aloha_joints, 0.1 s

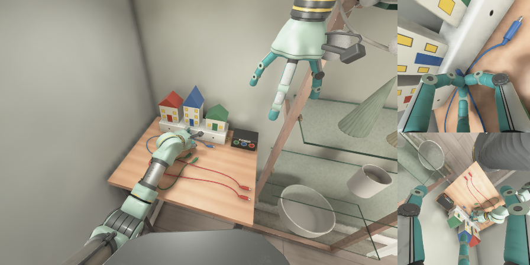R joints 124 39 -93 98 -110 133 103, 445 -206 408, 0 -1 -100, 0 100 -1, 142, tips 0 -82 147, 71 41 147, -71 41 147. L joints 34 -1 -25 80 24 -67 87, 693 20 37, 77 -26 -58, -55 -73 -41, 1, tips 0 9 133, 5 -3 130, -8 -6 134. Torso joints 371. Base. Head -2 43. Camera 108 -4 611, 73 -3 -68, -4 -100 0
[0.586, -0.017, -0.442, 1.399, 0.416, -1.167, 1.525, 0.01, 0.000, 0.009, 0.133, 0.005, -0.003, 0.130, -0.008, -0.006, 0.134, 2.160, 0.687, -1.615, 1.706, -1.922, 2.316, 1.793, 1.00, 0.000, -0.082, 0.147, 0.071, 0.041, 0.147, -0.071, 0.041, 0.147, 0.371, 0.000, 0.000, 0.000, -0.042, 0.746]

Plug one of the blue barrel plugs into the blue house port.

[0.614, -0.025, -0.446, 1.351, 0.413, -1.131, 1.514, 0.00, 0.000, -0.001, 0.126, -0.004, 0.003, 0.123, 0.006, 0.003, 0.121, 2.157, 0.689, -1.614, 1.703, -1.922, 2.314, 1.791, 1.00, 0.000, -0.082, 0.147, 0.071, 0.041, 0.147, -0.071, 0.041, 0.147, 0.371, 0.000, 0.000, 0.000, -0.042, 0.746]
